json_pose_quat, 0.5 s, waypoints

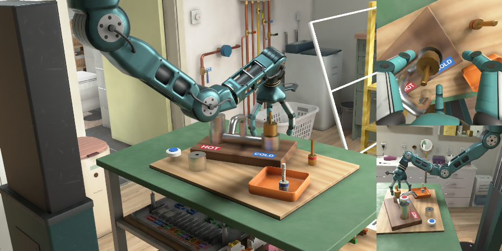R 630 -49 122, 0 0 -100, -75 -66 0, 108, tips 0 -63 153, 53 31 153, -54 31 153. Base. Camera -512 -925 631, 63 70 -32, 73 -68 -6
{"arm": {"position": [0.630, -0.049, 0.122], "rotation": [0.000, 0.910, -0.414, 0.000], "gripper": 0.108, "thumb": [0.000, -0.063, 0.153], "index": [0.053, 0.031, 0.153], "middle": [-0.054, 0.031, 0.153]}, "base": [0.000, 0.000, 0.000]}

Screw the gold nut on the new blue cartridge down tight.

{"arm": {"position": [0.637, -0.047, 0.122], "rotation": [0.001, 0.940, -0.341, 0.000], "gripper": 0.093, "thumb": [0.000, -0.057, 0.153], "index": [0.046, 0.027, 0.153], "middle": [-0.046, 0.027, 0.153]}}
